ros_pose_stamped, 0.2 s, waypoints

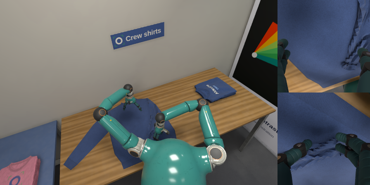R 262 124 108, 2 6 -100, -91 42 1, 44, tips 0 -31 145, 12 30 146, -12 30 146. L 428 377 202, 0 0 -100, 0 -100 0, 126, tips 0 75 145, 12 -74 147, -12 -74 147. Base. Camera -392 12 1185, 70 24 -67, 23 -97 -11
right_pose: {position: {x: 0.2618, y: 0.1240, z: 0.1076}, orientation: {x: -0.537, y: 0.843, z: 0.019, w: 0.026}}
right_gripper: {position: 0.0440}
right_thumb: {thumb_x: 0.0000, thumb_y: -0.0311, thumb_z: 0.1453}
right_index: {index_x: 0.0115, index_y: 0.0299, index_z: 0.1463}
right_middle: {middle_x: -0.0115, middle_y: 0.0300, middle_z: 0.1463}
left_pose: {position: {x: 0.4284, y: 0.3766, z: 0.2017}, orientation: {x: 1.000, y: 0.000, z: 0.000, w: 0.001}}
left_gripper: {position: 0.1261}
left_thumb: {thumb_x: 0.0000, thumb_y: 0.0751, thumb_z: 0.1454}
left_index: {index_x: 0.0115, index_y: -0.0741, index_z: 0.1465}
left_middle: {middle_x: -0.0115, middle_y: -0.0741, middle_z: 0.1465}
base: {forward: 0.0000, left: 0.0000, turn_left: 0.000}

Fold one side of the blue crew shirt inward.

right_pose: {position: {x: 0.2757, y: 0.0965, z: 0.1078}, orientation: {x: -0.477, y: 0.879, z: 0.012, w: 0.018}}
right_gripper: {position: 0.0436}
right_thumb: {thumb_x: 0.0000, thumb_y: -0.0317, thumb_z: 0.1451}
right_index: {index_x: 0.0115, index_y: 0.0296, index_z: 0.1463}
right_middle: {middle_x: -0.0115, middle_y: 0.0297, middle_z: 0.1463}
left_pose: {position: {x: 0.4285, y: 0.3765, z: 0.2018}, orientation: {x: 1.000, y: 0.000, z: 0.000, w: 0.000}}
base: {forward: -0.0002, left: 0.0000, turn_left: 0.000}
